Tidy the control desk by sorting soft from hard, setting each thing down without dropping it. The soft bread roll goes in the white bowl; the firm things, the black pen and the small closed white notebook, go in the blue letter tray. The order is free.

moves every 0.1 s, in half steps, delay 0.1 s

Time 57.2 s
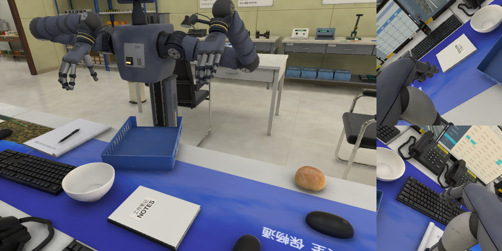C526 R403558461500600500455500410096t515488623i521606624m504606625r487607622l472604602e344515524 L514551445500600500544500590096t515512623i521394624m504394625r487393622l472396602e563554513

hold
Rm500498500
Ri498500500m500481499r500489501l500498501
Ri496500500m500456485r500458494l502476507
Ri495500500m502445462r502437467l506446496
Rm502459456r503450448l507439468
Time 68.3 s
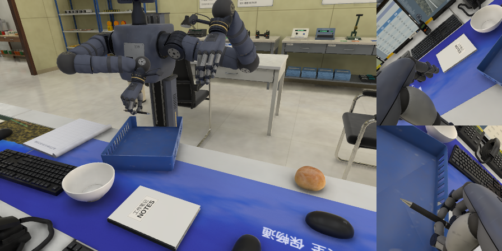C526 R443603492500600500464500407000t517536606i519556607m506544564r490542557l478541552e372551510 L514551445500600500544500590096t515512623i521394624m504394625r487393622l472396602e563555513

R560516492499462499500e522540504
R557536492499466499500e522560510
R539568495500478500500e514590522
R516592497500490500500t502503499i501496498r500501500e505608536
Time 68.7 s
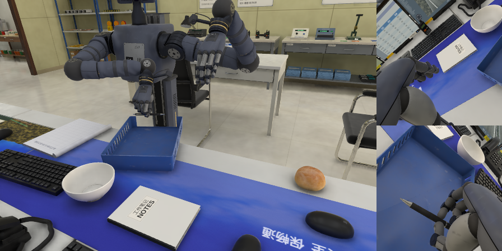C526 R455609490500600500490500401000t517536606i519556607m506544564r490542557l478541552e377564512 L514551445500600500544500590096t515512623i521394624m504394625r487393622l472396602e563555513

R503590500e498602542
R497572503e498584542
R497548503e498556531
R499530501e499534520
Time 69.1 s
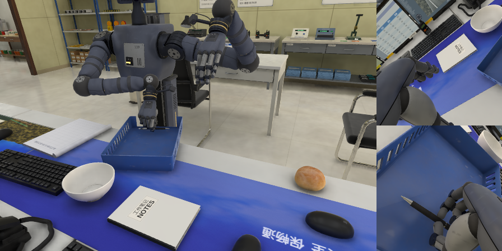C526 R456626490500600501492500400000t518536606i519556607m506544564r490543557l478541552e377582520 L514551445500600500544500590096t515512623i521394624m504394625r487393622l472396602e563555513

R500514500e501516510
hold
hold
hold
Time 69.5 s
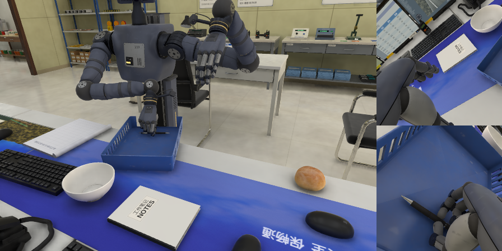C526 R456629490500600500492500400000t519536606i519556607m506544564r490543557l478541552e377584522 L514551445500600500544500590096t515512623i521394624m504394625r487393622l472396602e563555513

Rt500502499i500498499
R500500500t500501500i500499500
Rt500498500i500502500
Rt500497500i500503500
Rt500496500i500504500
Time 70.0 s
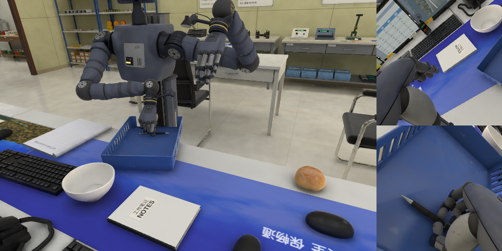C526 R456629490500600500492500400001t518534606i519557607m506544564r490543557l478541552e377584521 L514551445500600500544500590096t515512623i521394624m504394625r487393622l472396602e563555513

Rt500496500i499506500m500500503r500500502l500500502
Rm500499506r500500503l501498503
Rt499498500m500499507r500498506l501498503
R500494500m500500506l500499502
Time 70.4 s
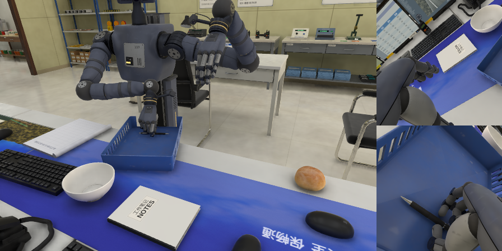C526 R456629490500600500492500400008t518530606i518563607m506543568r490542560l479540554e377584521 L514551445500600500544500590096t515512623i521394624m504394625r487393622l472396602e563555513

R500484500m500500504r500500502l500500502
R500468500r500500502l500500502
R500452500r500500502
R501436501l500500502
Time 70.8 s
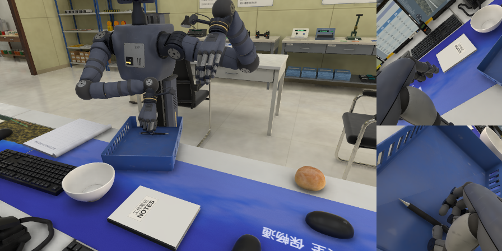C526 R456624490500600500492500400009t517530606i518564607m506543573r490541564l478539557e377581520 L514551445500600500544500590096t515512623i521394624m504394625r487393622l472396602e563555513

R500418500r500499501
R499408501m500500501r500499501l500500502e500426465
R499408501l501500501e498396456
R500420500e499394463
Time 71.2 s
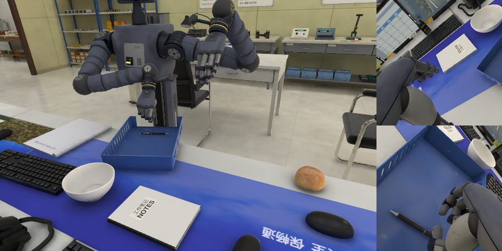C526 R456606490500600500492500400009t517530606i518564607m506543574r490540566l478539559e378566513 L514551445500600500544500590096t515512623i521394624m504394625r487393622l472396602e563555513

R500438500e498418477
R500460500e501450489
Re499480496
R500496500
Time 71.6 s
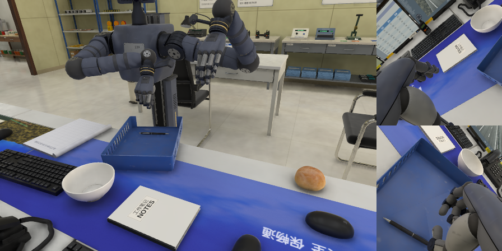C526 R456595490500600500492500400009t517530606i518564607m506543574r490540566l479539559e378554510 L514551445500600500544500590096t515512623i521394624m504394625r487393622l472396602e563555513

hold
R500500500
R491496505e492490500 L510506493500496500500
R475486511e475470499 L532518482499492501500
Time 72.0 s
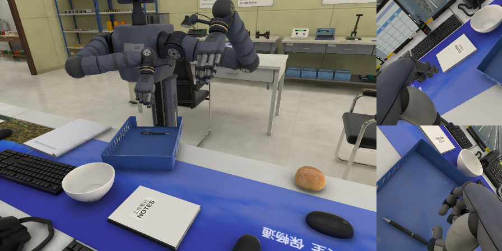C526 R456595490500600500492500400009t517530606i518564607m506543574r490540566l479539559e377553509 L514551445500600500544500590096t515512623i521394624m504394625r487393622l472396602e563555513

R456474520e456444499 L555534469496486501500
R442464528e440416503 L572544457496480501500
R433460533e437406511 L580548452496478501500
R432458535e437414519 L585550451496478501500
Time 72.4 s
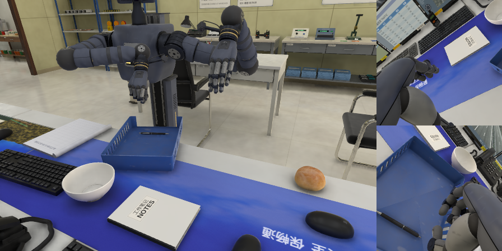C526 R446588495500600500492500400009t517530606i518564607m506543574r490540566l479539559e366537510 L527559437499600498533502594096t515512623i521394624m504394625r487393622l472396602e564560518

R440464529e442432522 L585552451494478500500
R455472522e458446522 L586552449493478501500
R472482514e474460516 L585550448493476501500
R487492506e488480508 L586552449494476500500
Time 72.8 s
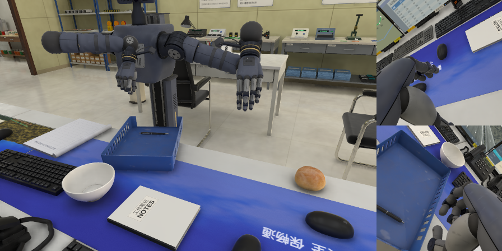C526 R434581501500600500492500400009t517530606i518564607m506543574r490540566l479539559e356525515 L545570426498600494517506598096t515512623i521394624m504394625r487393622l472396602e564563520

L586552449493478498500
L585552448493478498500
L583550449494476500500
L583550449494476500500e500480479
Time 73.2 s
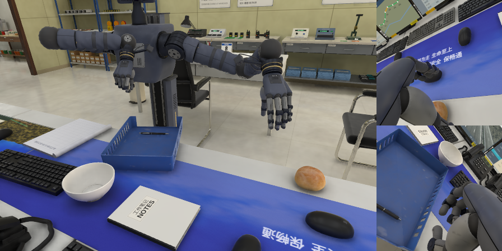C526 R434581501500600500492500400009t517530606i518564607m506543574r490540566l479539559e356524515 L564582415500600490500510600096t515512623i521394624m504394625r487393622l472396602e563562518

L582552448493478498500e500472473
L581554449493478498500
R500500500 L573560453493480498500
L559568461494482497500
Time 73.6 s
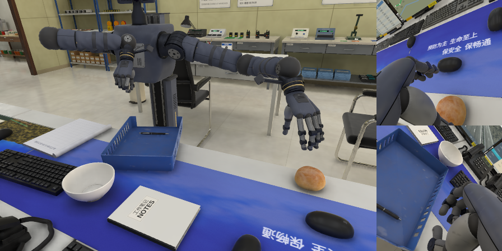C526 R434581501500600500492500400009t517530606i518564607m506543574r490540566l479539559e356524515 L582594404502599487484513598096t515512623i521394624m504394625r487393622l472396602e562556511

L545570473496486498500e490466466
L525562486e491476475
L509546495e494492484
L500522500e499498493
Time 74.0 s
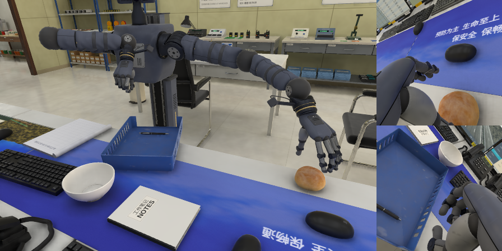C526 R434581501500600500492500400009t517530606i518564607m506543574r490540566l479539559e356524515 L590609400503599486477515596096t515512623i521394624m504394625r487393622l472396602e561552505

L500504500
hold
hold
hold
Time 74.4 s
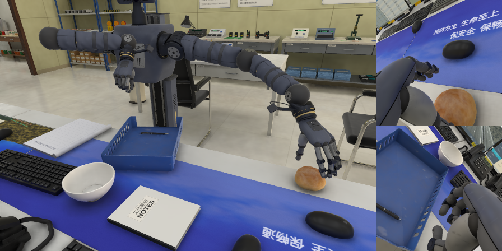C526 R434581501500600500492500400009t517530606i518564607m506543574r490540566l479539559e356524515 L590610400503599485477515596096t515512623i521394624m504394625r487393622l472396602e561551505

hold
L497500500
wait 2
L500518500
L501536501
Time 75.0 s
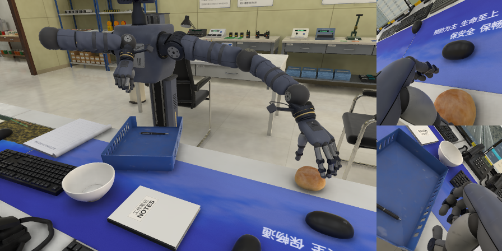C526 R434581501500600500492500400009t517530606i518564607m506543574r490540566l479539559e356524515 L589611399503599485477515596096t515512623i521394624m504394625r487393622l472396602e560552504

L504544502
L501544501
L500534500
L500524500
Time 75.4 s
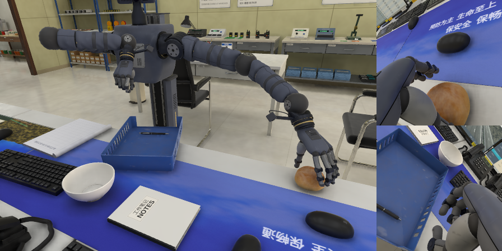C526 R434581501500600500492500400009t517530606i518564607m506543574r490540566l479539559e356524515 L590620400503599485477515596096t515512623i521394624m504394625r487393622l472396602e558558503

hold
hold
hold
hold
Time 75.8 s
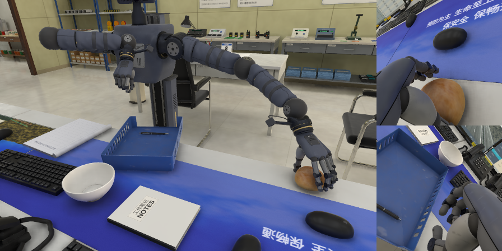C526 R434581501500600500492500400009t517530606i518564607m506543574r490540566l479539559e356524515 L590622400503599485477515596096t515512623i521394624m504394625r487393622l472396602e558559503

hold
L501498501
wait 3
Lt500492501i500508501m500508500r500508500l500506503
Lt500489501i500512501m500512500r500512500l500509505
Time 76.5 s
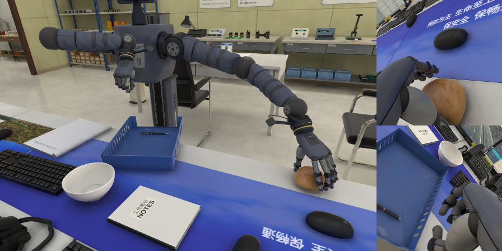C526 R434581501500600500492500400009t517530606i518564607m506543574r490540566l479539559e356524515 L590622400503599485477515596096t515512623i521395624m504394625r487393622l472396602e558559503

Lt500488501i500513501m500512500r500512500
Lt500497500i500501500m500499500r500506500
Lt500497500i500501500m500499500r500506500l501505502
Lt500497500m500501500l501505502
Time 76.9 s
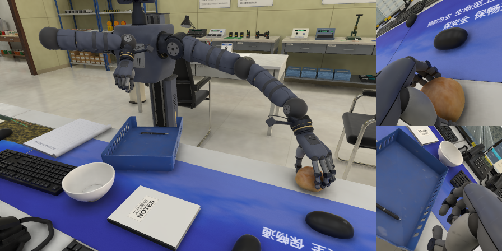C526 R434581501500600500492500400009t517530606i518564607m506543574r490540566l479539559e356524515 L590622400503599485477515596082t515501624i521406626m504403625r488407622l472405607e558559503

Lm500503500
hold
Lt500497500i500501500m500501500r500502500
hold
Li500501500m500501500l500501500
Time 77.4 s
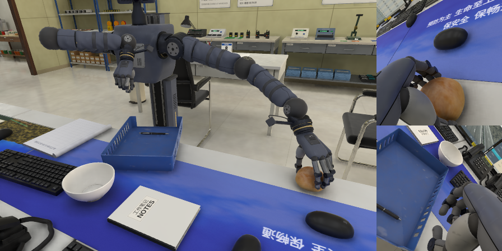C526 R434581501500600500492500400009t517530606i518564607m506543574r490540566l479539559e356524515 L590622400503599485477515596077t515498624i521407625m504405625r488410622l473409609e558559503

Lt500498500i500502500m500502500r500502500
Ll500501500
Lr500502500e496518504
Lt499497500i500502500m500502500r500502500l500501500e491534505
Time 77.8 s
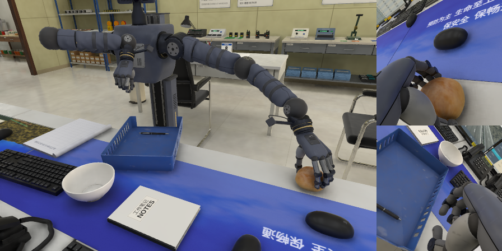C526 R434581501500600500492500400009t517530606i518564607m506543574r490540566l479539559e356524515 L590622400504599485477515596075t516497624i521409625m504407625r488412622l473411609e558560503

Le487542506
Lr500502500e484542503
Lm500502500r500502500l500501500e483538502
Le480538496
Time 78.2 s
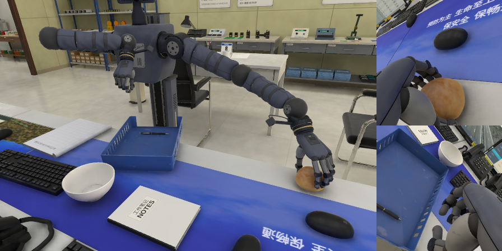C526 R434581501500600500492500400009t517530606i518564607m506543574r490540566l479539559e356524515 L590622400503599485477515596072t515496624i521410625m504408625r488413622l473412609e555569504

L499492501e485528498
L499476501i500501500l500501500
L500452500
L500428500r500502500
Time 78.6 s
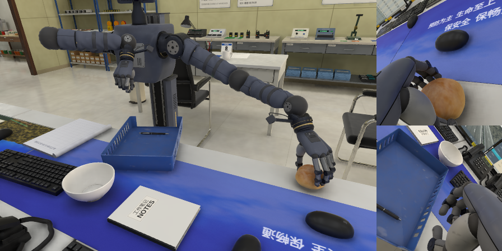C526 R434581501500600500492500400009t517530606i518564607m506543574r490540566l479539559e356524515 L590617400503599485477515596072t515496624i521410625m504409625r488414622l473414609e554571504

L489412499i500501500
L472406499
L446424497
L417458497503500500500
